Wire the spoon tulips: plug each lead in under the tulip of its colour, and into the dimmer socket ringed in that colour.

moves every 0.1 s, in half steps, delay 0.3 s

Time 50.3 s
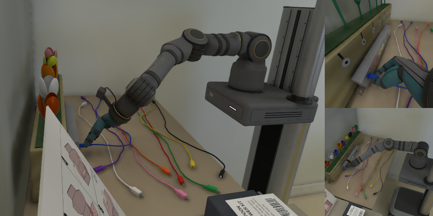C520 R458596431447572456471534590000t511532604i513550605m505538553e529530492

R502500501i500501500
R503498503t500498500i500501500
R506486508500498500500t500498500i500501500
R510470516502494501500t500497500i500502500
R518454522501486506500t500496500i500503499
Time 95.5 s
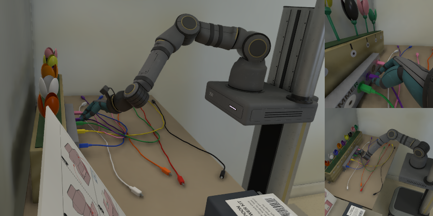C520 R443597476429564473464500593000t513532604i513550605m506538553e524519513

hold
hold
hold
R493502496t502508497i501491497
R497502497t500499500i500499500
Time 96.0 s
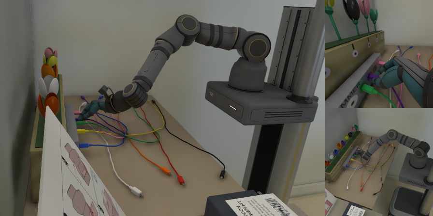C520 R442597475429565473464501593000t512532604i513550605m506538553e524520512

R500502497i500501500
R503498500t500498500i500501500
R509486502500502500500t500498500i500502500
R515470507500506500500t500497500i500502500
R527454517500518500500t500497500i500502500
R537444530500534500500
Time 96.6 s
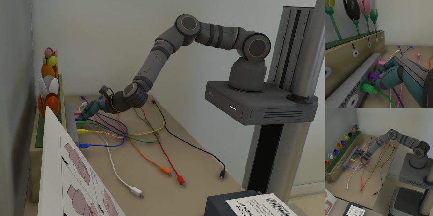C520 R442597475429564472464500593003t512530604i513553605m506538553e524520512

R550454556500550500500t500497501i500500499m500500503
R558468581500564500500t501497501i500499500m500500505e503484515
R563482603500572500500i500500501m500499504
R565490616500576500500t501498500i500500501m500500503
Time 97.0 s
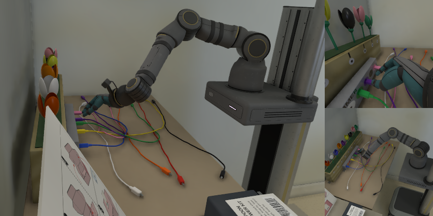C520 R446591478426564479473501596007t512527604i513555605m506538553e524515513

R567494620501576498500m500498504
R566494621503576500500t500499500
R566494621503576500500m500500504
R565496623503576500500m500500502
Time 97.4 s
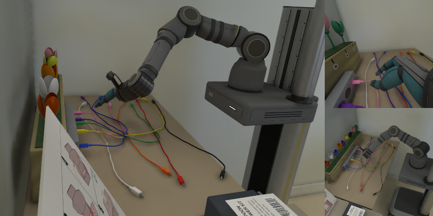C520 R455588493423564506508501600009t513524605i513555606m506537557e525513516

R563500622501578498500
R563506622501578498500m500500501
R562516620501578498500e499512533
R561526618501576498500
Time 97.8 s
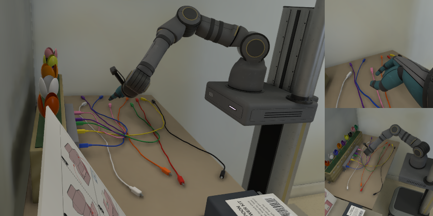C520 R465587512431564534545500589009t513524605i513555606m506536561e525513521

R559534618500576500500e498518527
R557540614500574500500e498530534
R550540603500568500500e501532534
R543536590500558500500
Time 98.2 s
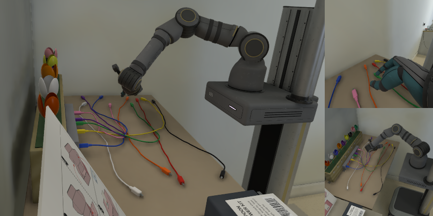C520 R475589531450564558576500565009t513524605i513555606m506536562e525514527

R532526568500544500500
R523518547500530500500
R514510527500518500500
hold
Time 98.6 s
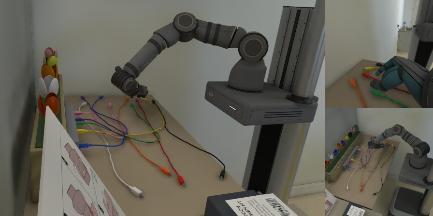C520 R483595546473564572594500535009t513524605i513555606m506536562e524518532

hold
hold
hold
R496502515
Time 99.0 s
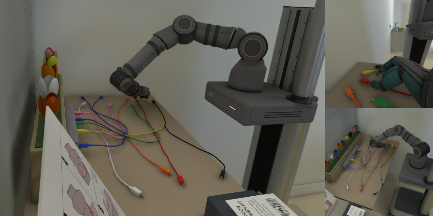C520 R486597551481564574597500525009t513524605i513555606m506536562e525521534

R492508529
R489520545
R489532551500502500500
R493534541
R495530525
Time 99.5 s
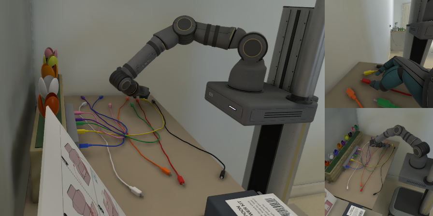C520 R485598553481564574597500525009t513524605i513555606m506536562e525521535

hold
hold
hold
hold
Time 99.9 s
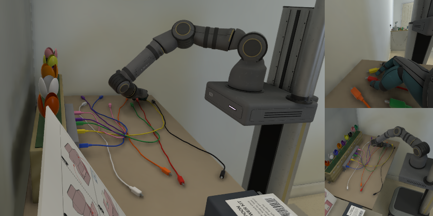C520 R484603559482564574597500524009t513524605i513555606m506536562e525525536

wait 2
Rt500503500i500495500
Rt500505500i501493500
Rt500505500i501493500
Rt500505500i501492500
Rt500502499
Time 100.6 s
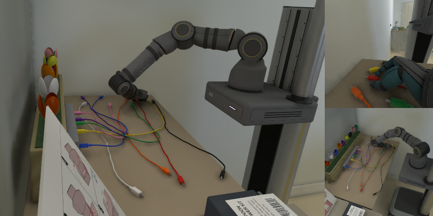C520 R484603559481564574597500524009t513524605i513554606m506536562e525526536

Rt500508498i501491497m500500499
Rt501515495i502485493m500500498
Rt502520492i503481490m500500497
R498498499t502518493i503485493
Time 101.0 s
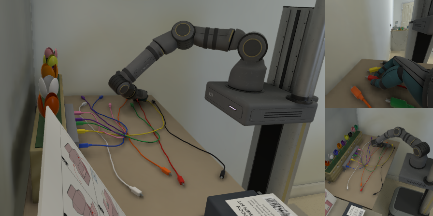C520 R484603559481564574597500524002t513527605i514548607m506536562e525526536

R499484494500498500500t502518493i503484493m500500497
R499466486500494500500t501511497i500489496m500500497
R497440469500482500500t502509498i500490497
R492420450500468500500m500500497
